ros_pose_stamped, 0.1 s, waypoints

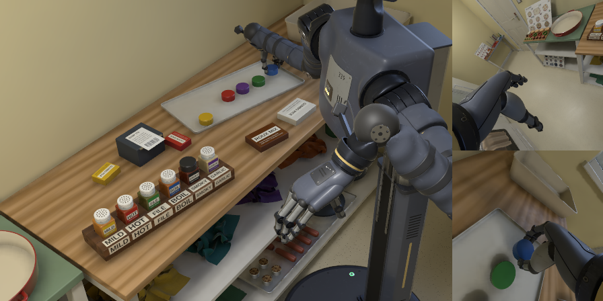R 22 -781 57, 0 0 -100, -89 -45 0, 44, tips 15 17 124, 24 76 125, 6 75 125, -10 40 59, -21 40 53. L 374 439 464, 0 0 -100, -100 0 0, 96, tips 15 12 123, 21 -106 124, 4 -106 125, -13 -107 122, -28 -104 102. Base. Camera 692 1162 1238, -18 -77 -61, -96 28 -6
right_pose: {position: {x: 0.0216, y: -0.7807, z: 0.0569}, orientation: {x: 0.852, y: -0.524, z: -0.002, w: 0.000}}
right_gripper: {position: 0.0438}
right_thumb: {thumb_x: 0.0148, thumb_y: 0.0167, thumb_z: 0.1242}
right_index: {index_x: 0.0240, index_y: 0.0757, index_z: 0.1253}
right_middle: {middle_x: 0.0064, middle_y: 0.0753, middle_z: 0.1250}
right_ring: {ring_x: -0.0096, ring_y: 0.0403, ring_z: 0.0587}
right_little: {little_x: -0.0211, little_y: 0.0399, little_z: 0.0530}
left_pose: {position: {x: 0.3737, y: 0.4387, z: 0.4636}, orientation: {x: -0.707, y: 0.708, z: 0.000, w: 0.000}}
left_gripper: {position: 0.0960}
left_thumb: {thumb_x: 0.0150, thumb_y: 0.0120, thumb_z: 0.1231}
left_index: {index_x: 0.0211, index_y: -0.1057, index_z: 0.1242}
left_middle: {middle_x: 0.0040, middle_y: -0.1062, middle_z: 0.1253}
left_ring: {ring_x: -0.0125, ring_y: -0.1069, ring_z: 0.1215}
left_little: {little_x: -0.0281, little_y: -0.1044, little_z: 0.1022}
base: {forward: 0.0000, left: 0.0000, turn_left: 0.000}

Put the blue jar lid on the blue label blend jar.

right_pose: {position: {x: 0.0354, y: -0.7638, z: 0.0824}, orientation: {x: 0.881, y: -0.473, z: -0.002, w: 0.000}}
right_gripper: {position: 0.0290}
right_thumb: {thumb_x: 0.0171, thumb_y: 0.0447, thumb_z: 0.1171}
right_index: {index_x: 0.0224, index_y: 0.0602, index_z: 0.1223}
right_middle: {middle_x: 0.0060, middle_y: 0.0616, middle_z: 0.1210}
right_ring: {ring_x: -0.0097, ring_y: 0.0408, ring_z: 0.0574}
right_little: {little_x: -0.0209, little_y: 0.0403, little_z: 0.0524}
left_pose: {position: {x: 0.3733, y: 0.4406, z: 0.4630}, orientation: {x: -0.707, y: 0.708, z: 0.000, w: 0.000}}
base: {forward: -0.0001, left: 0.0000, turn_left: 0.001}
